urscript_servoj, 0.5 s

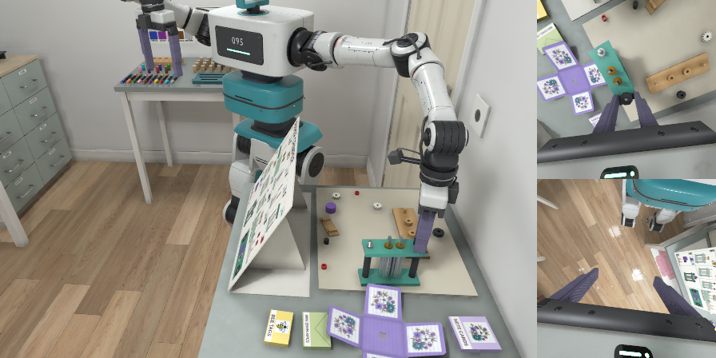R joints 128 34 -92 107 -54 99 -105, 355 -117 1166, 0 0 -100, 0 100 0, 128. L joints -32 103 5 55 -64 75 -104, 337 722 928, 0 0 -100, -94 -34 0, 36. Torso joints 379. Base. Camera 1054 912 1539, -63 -56 -55, -65 76 -3
servoj([2.2284, 0.5932, -1.6057, 1.8629, -0.9486, 1.7234, -1.8319]) # right
rq_move(0) # right
servoj([-0.5555, 1.8020, 0.0876, 0.9562, -1.1185, 1.3107, -1.8214]) # left
rq_move(184) # left
set_torso([0.379])
set_base([0.000, 0.000, 0.0000])

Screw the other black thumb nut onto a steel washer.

servoj([2.2288, 0.5929, -1.6057, 1.8637, -0.9485, 1.7230, -1.8310]) # right
servoj([-0.3462, 1.7831, -0.0170, 0.9955, -1.1939, 1.3808, -1.7879]) # left
